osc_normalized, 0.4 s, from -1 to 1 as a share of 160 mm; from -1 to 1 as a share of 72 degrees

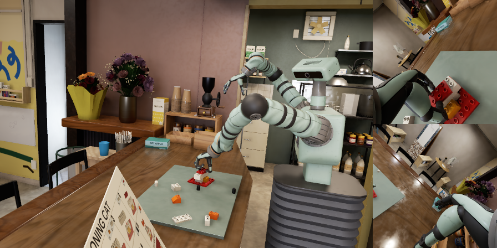R 420 -104 421, 0 0 -100, 100 0 0, 81, tips 13 -10 103, 18 89 104, 3 90 105. L 493 195 61, 4 -1 -100, -96 27 -4, 18, tips 13 -16 90, 14 -56 91, 5 -36 62. Base. Camera 216 1400 526, 29 -94 -19, -95 -31 6

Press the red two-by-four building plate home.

[0.000, 0.000, 0.000, 0.000, 0.000, 0.000, -1.00, 0.000, 0.000, 0.000, 0.000, 0.000, 0.000, 0.000, 0.000, 0.000, 0.006, 0.002, 0.019, 0.000, 0.000, 0.000, 0.97, 0.008, -0.015, -0.002, 0.005, 0.016, 0.002, 0.000, 0.000, -0.022, 0.000, 0.000, 0.000]
